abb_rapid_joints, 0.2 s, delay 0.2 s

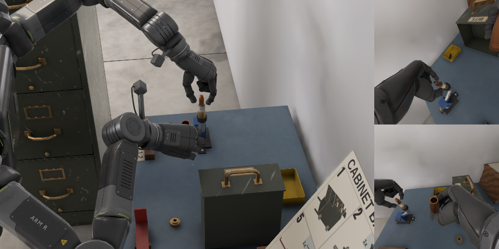R joints 72 45 -61 128 -139 73 -69, 495 -61 230, 23 68 -70, 95 -32 0, 20, tips 15 29 124, 21 64 125, 4 63 125, -12 59 122, -28 61 110. L joints 113 38 -103 100 77 -58 47, 559 106 206, 0 1 -100, -93 37 0, 12, tips 15 -28 124, 15 -66 125, 6 -42 72, -10 -40 65, -22 -39 59. Torso joints 230. Base. Camera 355 -1179 1185, 10 77 -63, 99 -15 -3
T_ROB_R: MoveAbsJ [72.3,45.5,-60.7,128.1,-139.4,72.9,-68.6], vmax, fine, tool0;
T_ROB_R: g_MoveTo 19.9;
T_ROB_R: Set_thumb [15.2,28.6,124.4];
T_ROB_R: Set_index [20.9,63.7,125.4];
T_ROB_R: Set_middle [3.9,63.4,124.8];
T_ROB_R: Set_ring [-12.4,58.6,121.8];
T_ROB_R: Set_little [-27.7,61.0,109.5];
T_ROB_L: MoveAbsJ [113.1,38.1,-103.2,100.1,76.8,-57.8,46.5], vmax, fine, tool0;
T_ROB_L: g_MoveTo 11.9;
T_ROB_L: Set_thumb [15.0,-27.5,124.1];
T_ROB_L: Set_index [15.4,-66.5,125.1];
T_ROB_L: Set_middle [6.2,-42.4,71.8];
T_ROB_L: Set_ring [-10.0,-40.0,64.9];
T_ROB_L: Set_little [-21.7,-39.2,59.2];
Set_torso [229.8];
Set_base [0.0,0.0,0.0];

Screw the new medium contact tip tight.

T_ROB_R: MoveAbsJ [72.4,45.5,-60.7,128.2,-139.3,73.0,-68.5], vmax, fine, tool0;
T_ROB_R: g_MoveTo 4.9;
T_ROB_R: Set_thumb [17.6,43.2,120.4];
T_ROB_R: Set_index [20.3,52.3,121.7];
T_ROB_R: Set_middle [5.0,58.9,123.2];
T_ROB_L: MoveAbsJ [110.6,40.5,-100.6,103.2,70.5,-60.7,72.2], vmax, fine, tool0;
T_ROB_L: g_MoveTo 12.0;
T_ROB_L: Set_thumb [15.4,-27.5,124.2];
T_ROB_L: Set_index [15.4,-65.9,125.0];
T_ROB_L: Set_middle [6.2,-43.4,74.1];
T_ROB_L: Set_ring [-10.0,-40.0,66.1];
T_ROB_L: Set_little [-21.5,-38.8,58.6];
